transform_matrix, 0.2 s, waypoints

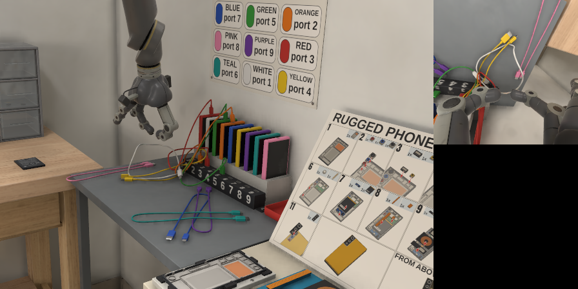R 706 30 112, 24 10 -97, 12 98 13, 17, tips 0 -21 158, 30 124 157, 0 19 160, -30 125 157. Base. Camera -263 -810 473, 80 53 -29, 56 -83 4
matrix: -0.963 0.123 0.239 0.706 0.150 0.984 0.096 0.030 -0.223 0.129 -0.966 0.112; gripper: 0.017; thumb: 0.000 -0.021 0.158; index: 0.030 0.124 0.157; middle: 0.000 0.019 0.160; ring: -0.030 0.125 0.157
base: 0.000 0.000 0.000

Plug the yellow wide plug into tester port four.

matrix: -0.971 -0.094 0.220 0.702 -0.063 0.988 0.144 0.010 -0.231 0.126 -0.965 0.119; index: 0.030 0.125 0.156; middle: 0.000 0.019 0.161; ring: -0.030 0.125 0.156
